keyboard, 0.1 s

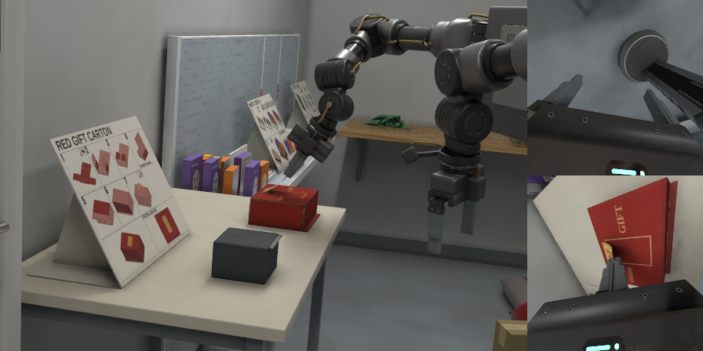R 95 380 1976, -49 86 12, 84 50 -21, 0. L 348 341 1295, 5 99 12, 64 -12 76, 110. Base. Camera 506, 1 20 98, 100 -7 0

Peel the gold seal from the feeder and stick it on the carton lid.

R> d1 f1 s1 x1
